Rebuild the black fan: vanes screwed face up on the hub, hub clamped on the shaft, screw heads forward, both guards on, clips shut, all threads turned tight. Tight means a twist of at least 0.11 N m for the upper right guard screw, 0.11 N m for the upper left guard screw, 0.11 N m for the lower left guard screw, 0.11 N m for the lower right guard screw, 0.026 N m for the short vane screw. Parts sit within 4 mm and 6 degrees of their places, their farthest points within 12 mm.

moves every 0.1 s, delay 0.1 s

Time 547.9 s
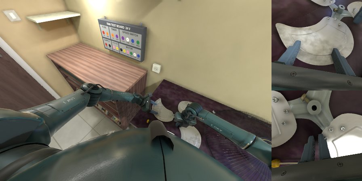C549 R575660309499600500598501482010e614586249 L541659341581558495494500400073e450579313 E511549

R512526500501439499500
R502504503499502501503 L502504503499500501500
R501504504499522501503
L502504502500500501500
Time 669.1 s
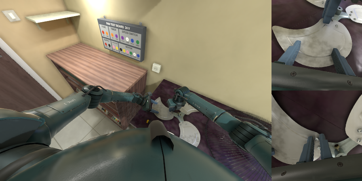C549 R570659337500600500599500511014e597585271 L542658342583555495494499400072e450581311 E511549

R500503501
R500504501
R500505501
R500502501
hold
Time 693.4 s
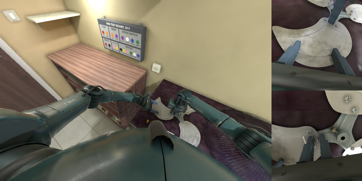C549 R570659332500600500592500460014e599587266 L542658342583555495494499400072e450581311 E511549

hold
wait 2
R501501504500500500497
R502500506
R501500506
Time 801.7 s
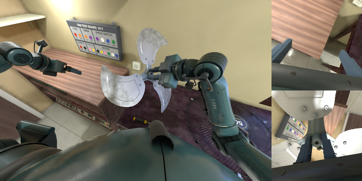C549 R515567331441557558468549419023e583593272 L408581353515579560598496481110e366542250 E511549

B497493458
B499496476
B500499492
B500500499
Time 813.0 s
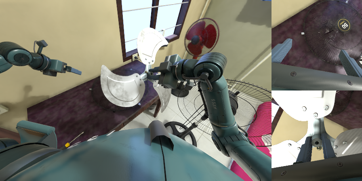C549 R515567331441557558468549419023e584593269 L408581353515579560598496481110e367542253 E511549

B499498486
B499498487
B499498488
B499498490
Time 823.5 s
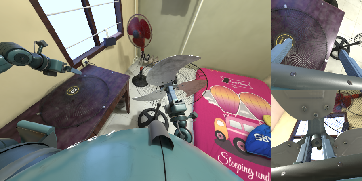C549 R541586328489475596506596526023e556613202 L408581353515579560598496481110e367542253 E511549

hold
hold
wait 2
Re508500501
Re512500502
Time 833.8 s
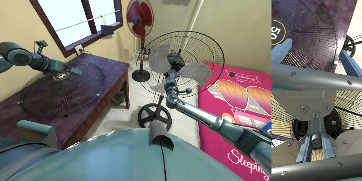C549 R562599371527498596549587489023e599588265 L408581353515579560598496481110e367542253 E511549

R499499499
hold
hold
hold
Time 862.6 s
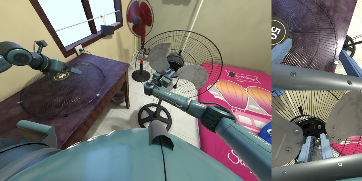C549 R559592371574497568568501426019e574581285 L408581353515579560598496481110e367542253 E511549

R500500502500499500500
R500500501500492500500
R499500501500482499500
R500499501500474499500
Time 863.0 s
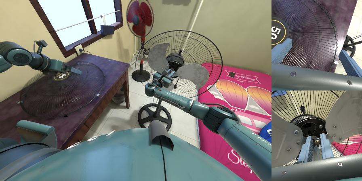C549 R559592371571497571571501429019e576581284 L408581353515579560598496481110e367542253 E511549

R500500500500469499500e555488479
R500500500500467499500
R499500500500467499500
R499500500499470499500
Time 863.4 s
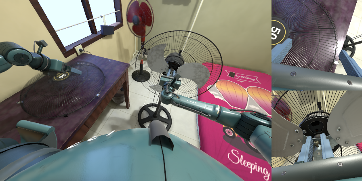C549 R559592372530496595595500470019e597577276 L408581353515579560598496481110e367542253 E511549

R499500500499474499490
R499500500500483500500
hold
R500500500500499500495
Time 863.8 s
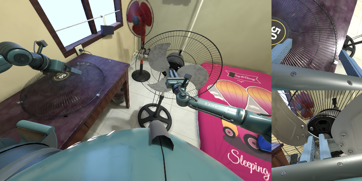C549 R558592371498497600600499502012e611571268 L408581353515579560598496481110e367542253 E511549

hold
hold
hold
R501500501500508500500
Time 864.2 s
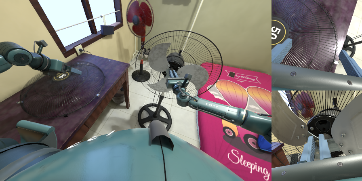C549 R558592371499497600600499501012e611571267 L408581353515579560598496481110e367542253 E511549

R501500502500518500500
R501500502500526501500
R502500502501530501500
R502500502501533501500e451516527
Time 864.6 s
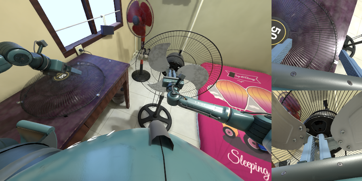C549 R559592372526497596597499474012e604575272 L408581353515579560598496481110e367542253 E511549

R502500502501533501500
R502500501500530501500
R502500501500525501510
R502500501501516501507
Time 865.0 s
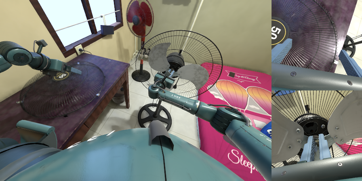C549 R559591371562497578578500437012e582581282 L408580353515579560598496481110e367542253 E511549

R501500501501506501500
R501499501500501500500
hold
R500500501500492500500
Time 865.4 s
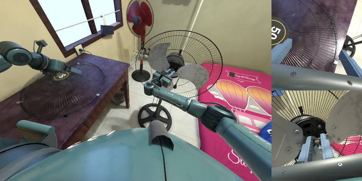C549 R559591371573497568568501427019e574581285 L408580353515579560598496481110e367542253 E511549

R499500501500482500500
R499500501500474499500
R500500500500469499500
R500500500500467499500
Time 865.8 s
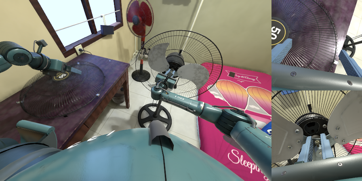C549 R559591372552497585585500448019e586581281 L408580353515579560598496481110e367542253 E511549

R499499500500467499500e551477476
R499500500500469499500
R499500500500474500490
R499501500499483500500
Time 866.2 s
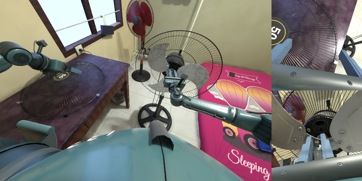C549 R559591371509497600600499491018e606573271 L408581353515579560598496481110e367542253 E511549

R500500500
R501500500500499500495
hold
R501500501501508500500
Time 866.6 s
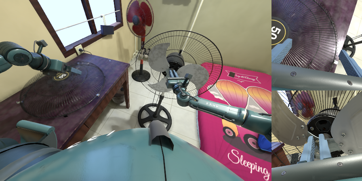C549 R558591371498497600600499502012e611570267 L408581353515579560598496481110e367542253 E511549

R501500502501518500500
R502500502500526500500
R502500502500531501500
R502500502501533501500
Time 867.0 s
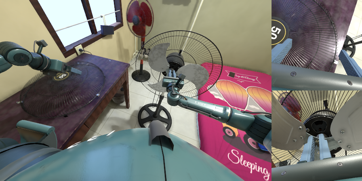C549 R559591371526497597597499474012e604575272 L408581353515579560598496481110e367542253 E511549

R502500502501533501500
R502500502500530501500
R502500501500526501500
R502500501500517501500
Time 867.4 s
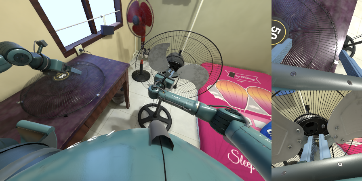C549 R559592371566497575575501434012e582581282 L408581353515579560598496481110e367542253 E511549

hold
hold
R500500500
hold
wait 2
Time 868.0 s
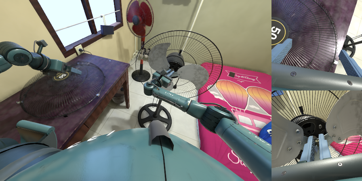C549 R559592371573497568568501427012e574582285 L408581353515579560598496481110e367542253 E511549

R500500500500500500510
R500500500500500500507
hold
hold
hold
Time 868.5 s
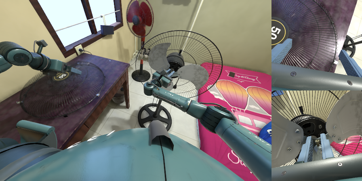C549 R559592371573497568568501427019e574582284 L408581353515579560598496481110e367542253 E511549

R501500501500494500500
R501500501500485499500
R501500500500476499500
R500500500500470499500
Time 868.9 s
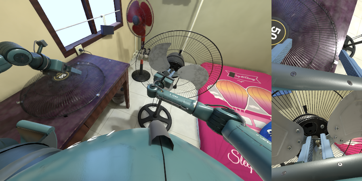C549 R559591371563497578578501437019e579582283 L408581353515579560598496481110e367542253 E511549

R500500500500467499500
R499500501500467499500
R499500501500469499500
R499500500500473499490
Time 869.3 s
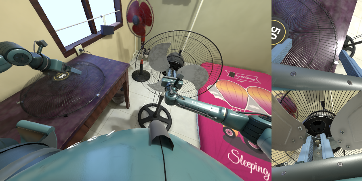C549 R559591372526497596597500474019e601577273 L408581353515579560598496481110e367542253 E511549

R500501499499481500500
R500500500499491500500
R500499500500498500495
hold
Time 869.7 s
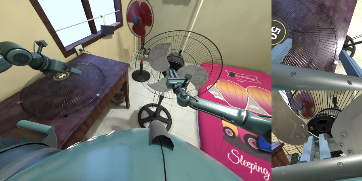C549 R559592371498497600600499502012e611572266 L408581353515579560598496481110e367542253 E511549

R500499501501507500500e493501507
R500499502501516500500
R501499502501524500500
R501499502501530501500
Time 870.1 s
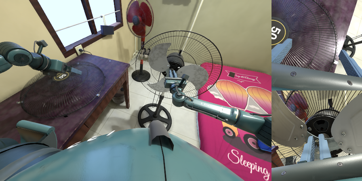C549 R559592371509497600600499491012e608573269 L408581353515579560598496481110e367542253 E511549

R502499502501533501500
R502499502501533501500
R502499502501531501500
R502499501501527501500
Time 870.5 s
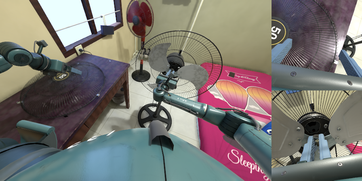C549 R559592371557497582582500443012e588581279 L408581353515579560598496481110e367542253 E511549

R502499501500518501500
hold
R502499501501502500500
hold
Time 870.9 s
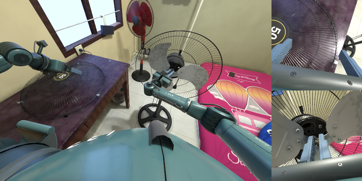C549 R559592371573498568568501427012e574582284 L408581353515579560598496481110e367542253 E511549

hold
R500500500500500500500
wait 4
R500500500500500500510
R500500500500500500507
hold
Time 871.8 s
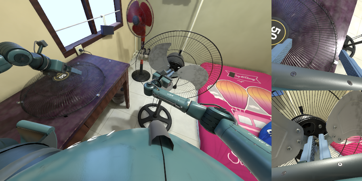C549 R559592371573497568568502427012e574582284 L408581353515579560598496481110e367542253 E511549

hold
R500500500500496500500
R501500501500487499500
R501500501500478499500
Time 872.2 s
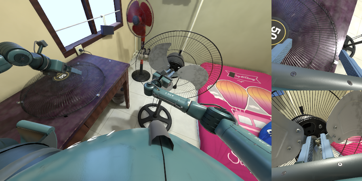C549 R559592371572497570570502428019e575583284 L408581353515579560598496481110e367542253 E511549

R501500501500471499500
R499499500500468499500
R499499500500466499500
R499500500500468499500
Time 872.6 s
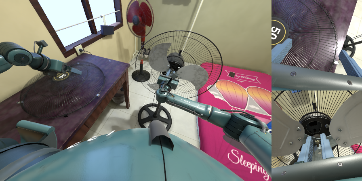C549 R559592371540496591592500460019e595580276 L408581353515579560598496481110e367542253 E511549

R500500500500472499500
R500500500499479499490
R500500500499489500500
hold
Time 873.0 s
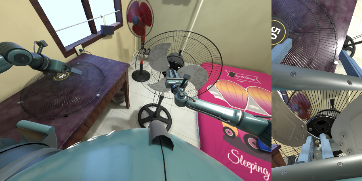C549 R559592371501497600600499499014e610573267 L408581353515579560598496481110e367542253 E511549

R500501500500500500495
R500500501500505500500
R500500502500514500500e485506513
R501500502500523500500
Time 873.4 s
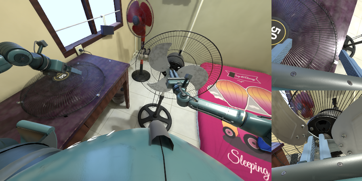C549 R559592371499497600600499501012e610573266 L408581353515579560598496481110e367542253 E511549

R501500502501529501500
R502500502501532501500
R502500502501533501500
R502500501500532501500
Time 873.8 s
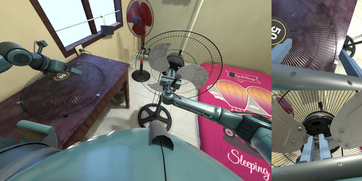C549 R559591372538496592592500462012e596580275 L408581353515579560598496481110e367542253 E511549

R502500500500529501500
R501500499500522501500
hold
R501500499500503500500
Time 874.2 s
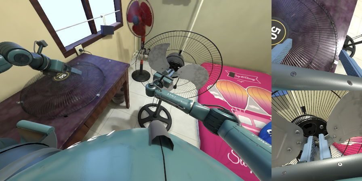C549 R559592372569497572572501431012e575583283 L408581353515579560598496481110e367542253 E511549

hold
hold
R500500499500501500510
R500500499500501500508
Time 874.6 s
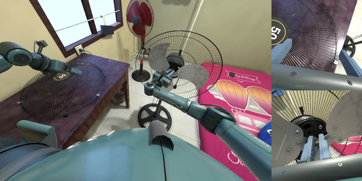C549 R559592371573497569569501427012e574583284 L408581353515579560598496481110e367542253 E511549

hold
R500500502
hold
hold
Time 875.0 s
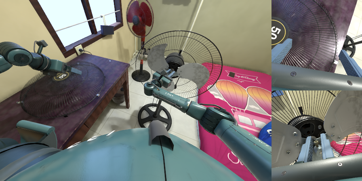C549 R559592371573497568568501427019e574583284 L408581353515579560598496481110e367542253 E511549

hold
R490500491
R481502482499499502487
R481510476495494508500
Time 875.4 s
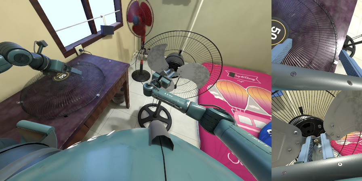C549 R557592369573497568568501427019e573583283 L408581353515579560598496481110e367542253 E511549

R490519476491489515500e525510484
R500526478487485521500
R504529480486482526500
R506529481488483529500
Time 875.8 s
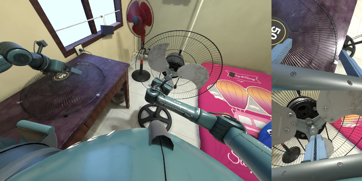C549 R553600359558524578578509439002e582587277 L408581353515579560598496481110e367542253 E511549

R507529480489484531500
R506528479491486532500
R506526479494489533500
R506526479496491535500
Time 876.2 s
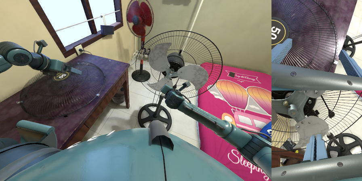C549 R556612351521554582580539454002e600589261 L408581353515579560598496481110e367542253 E511549

R506524480498493536500
R506523480500495536500
R507521480502497536500
R510521482505500536500
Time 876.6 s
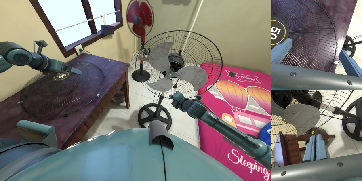C549 R558621343488558581558570459002e614587242 L408581353515579560598496481110e367542253 E511549

R512520484507503536500
R513520485510505535500
R515520486513507533500
R517521485515509531500
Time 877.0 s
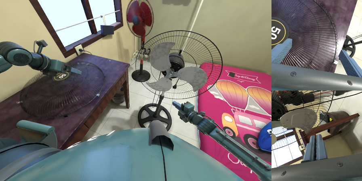C549 R563630336465537586513593466002e614590223 L408581353515579560598496481110e367542253 E511549

R519520484517510530500
R521520483519512529500e454529484
R522520483520513526500e456525497
R520519484516511518500e467517504
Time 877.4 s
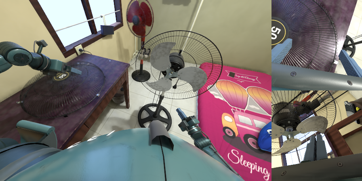C549 R573640328472495596463593494002e596603211 L408581353515579560598496481110e367542253 E511549

R515517486509507510500
R509509493504503504500
hold
hold
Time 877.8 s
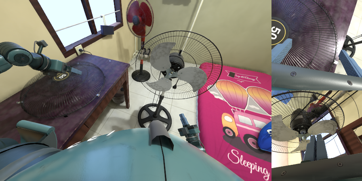C549 R578646323482480596451587509002e587609213 L408581353515579560598496481110e367542253 E511549

R499500500500500500500
hold
L499500501499499500500
L491503504495494499500
L482506508490488498500
